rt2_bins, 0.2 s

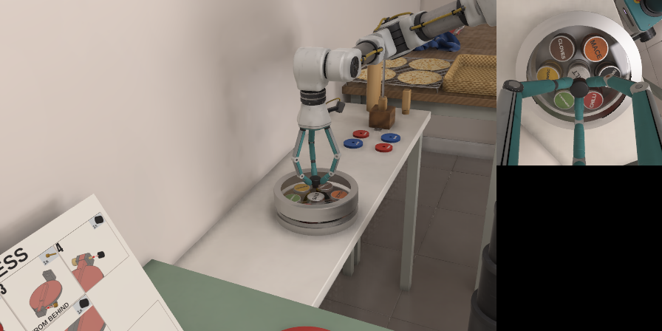R 471 -45 98, -1 2 -100, -36 93 2, 22, tips 0 -17 198, 14 9 198, -16 9 199. Camera 190 1090 724, 34 -83 -44, -94 -34 -8

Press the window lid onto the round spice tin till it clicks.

0 128 128 122 128 128 128 220 128 128 128 128 128 128 128 128 128
